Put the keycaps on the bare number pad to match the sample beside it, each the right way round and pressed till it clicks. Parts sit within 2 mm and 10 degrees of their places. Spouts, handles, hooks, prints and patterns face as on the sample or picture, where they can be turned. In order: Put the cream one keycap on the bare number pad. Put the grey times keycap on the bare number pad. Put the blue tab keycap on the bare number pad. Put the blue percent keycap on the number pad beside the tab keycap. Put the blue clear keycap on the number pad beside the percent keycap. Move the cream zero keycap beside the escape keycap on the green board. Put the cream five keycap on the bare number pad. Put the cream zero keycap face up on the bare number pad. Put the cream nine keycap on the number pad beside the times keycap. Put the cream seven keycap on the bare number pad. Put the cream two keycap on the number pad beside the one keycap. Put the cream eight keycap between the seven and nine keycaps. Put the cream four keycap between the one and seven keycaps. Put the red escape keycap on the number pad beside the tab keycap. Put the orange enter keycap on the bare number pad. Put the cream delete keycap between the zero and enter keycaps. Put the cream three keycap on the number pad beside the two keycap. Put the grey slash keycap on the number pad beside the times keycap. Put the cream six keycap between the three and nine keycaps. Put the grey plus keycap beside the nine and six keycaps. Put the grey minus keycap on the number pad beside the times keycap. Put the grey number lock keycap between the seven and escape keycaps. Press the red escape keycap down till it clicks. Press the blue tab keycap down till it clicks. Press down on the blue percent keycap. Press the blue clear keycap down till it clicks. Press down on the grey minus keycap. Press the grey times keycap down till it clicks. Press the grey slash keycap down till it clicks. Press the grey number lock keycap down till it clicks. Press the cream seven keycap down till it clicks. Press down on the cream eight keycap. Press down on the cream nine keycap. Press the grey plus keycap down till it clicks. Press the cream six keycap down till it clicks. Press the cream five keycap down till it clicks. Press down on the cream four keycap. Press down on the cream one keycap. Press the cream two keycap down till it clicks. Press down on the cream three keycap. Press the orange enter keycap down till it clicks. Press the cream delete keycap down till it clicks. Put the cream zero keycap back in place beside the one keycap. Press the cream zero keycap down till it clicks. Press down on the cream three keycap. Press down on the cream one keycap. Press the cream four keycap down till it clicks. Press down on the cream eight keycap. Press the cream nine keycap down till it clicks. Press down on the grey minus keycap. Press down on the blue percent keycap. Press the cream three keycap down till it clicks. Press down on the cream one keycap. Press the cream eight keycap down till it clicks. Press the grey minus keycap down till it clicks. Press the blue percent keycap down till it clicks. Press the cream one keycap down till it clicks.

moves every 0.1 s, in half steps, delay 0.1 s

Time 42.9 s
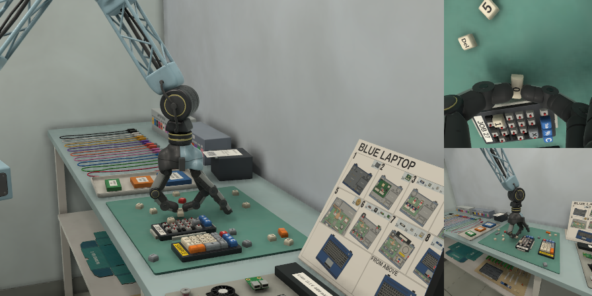C514 R474630627500600500600500503008t500482658i530614666m500514661r470614665e403471643

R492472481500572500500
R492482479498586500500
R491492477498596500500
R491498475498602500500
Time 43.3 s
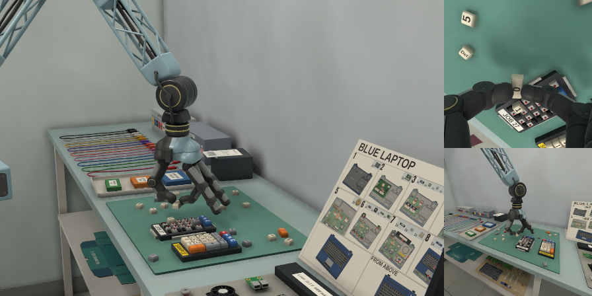C514 R472626623500600500584500446008t500482659i530617664m500514661r470611668e400470648

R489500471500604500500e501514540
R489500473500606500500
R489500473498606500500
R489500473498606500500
